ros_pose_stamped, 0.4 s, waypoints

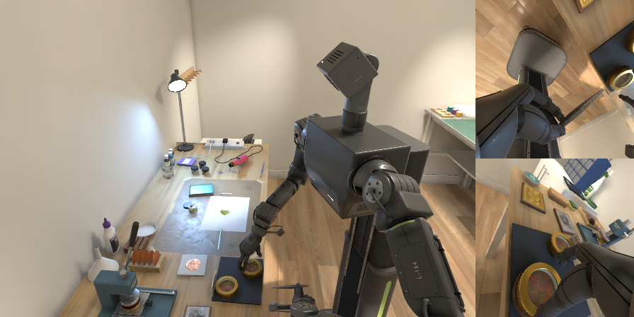R 320 -111 813, 0 0 -100, 87 50 0, 81, tips 12 -10 103, 20 89 104, 6 90 105, -8 33 56, -18 33 50. L 236 120 911, -34 -94 0, 16 -6 99, 2, tips 12 -32 105, 20 -47 105, 5 -46 105, -8 -34 52, -18 -33 47. Base. Camera 549 702 1693, -20 -87 -46, -97 24 -3
right_pose: {position: {x: 0.3201, y: -0.1114, z: 0.8125}, orientation: {x: 0.499, y: 0.866, z: -0.001, w: 0.002}}
right_gripper: {position: 0.0806}
right_thumb: {thumb_x: 0.0122, thumb_y: -0.0105, thumb_z: 0.1028}
right_index: {index_x: 0.0196, index_y: 0.0890, index_z: 0.1041}
right_middle: {middle_x: 0.0059, middle_y: 0.0900, middle_z: 0.1048}
right_ring: {ring_x: -0.0084, ring_y: 0.0334, ring_z: 0.0556}
right_little: {little_x: -0.0180, little_y: 0.0329, little_z: 0.0499}
left_pose: {position: {x: 0.2356, y: 0.1202, z: 0.9111}, orientation: {x: 0.706, y: -0.063, z: -0.181, w: 0.682}}
left_gripper: {position: 0.0019}
left_thumb: {thumb_x: 0.0121, thumb_y: -0.0321, thumb_z: 0.1046}
left_index: {index_x: 0.0198, index_y: -0.0471, index_z: 0.1054}
left_middle: {middle_x: 0.0050, middle_y: -0.0462, middle_z: 0.1051}
left_ring: {ring_x: -0.0081, ring_y: -0.0343, ring_z: 0.0519}
left_little: {little_x: -0.0175, little_y: -0.0332, little_z: 0.0471}
base: {forward: 0.0000, left: 0.0000, turn_left: 0.000}

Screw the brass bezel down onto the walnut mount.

right_pose: {position: {x: 0.3207, y: -0.1134, z: 0.8122}, orientation: {x: 0.136, y: 0.991, z: 0.002, w: 0.001}}
right_thumb: {thumb_x: 0.0119, thumb_y: -0.0110, thumb_z: 0.1034}
right_index: {index_x: 0.0199, index_y: 0.0892, index_z: 0.1039}
right_middle: {middle_x: 0.0058, middle_y: 0.0899, middle_z: 0.1049}
right_ring: {ring_x: -0.0084, ring_y: 0.0333, ring_z: 0.0556}
right_little: {little_x: -0.0178, little_y: 0.0329, little_z: 0.0499}
left_pose: {position: {x: 0.2360, y: 0.1196, z: 0.9110}, orientation: {x: 0.706, y: -0.063, z: -0.182, w: 0.682}}
left_gripper: {position: 0.0000}
left_thumb: {thumb_x: 0.0126, thumb_y: -0.0362, thumb_z: 0.1035}
left_index: {index_x: 0.0193, index_y: -0.0448, index_z: 0.1046}
left_middle: {middle_x: 0.0049, middle_y: -0.0440, middle_z: 0.1042}
left_ring: {ring_x: -0.0082, ring_y: -0.0344, ring_z: 0.0517}
left_little: {little_x: -0.0178, little_y: -0.0332, little_z: 0.0474}
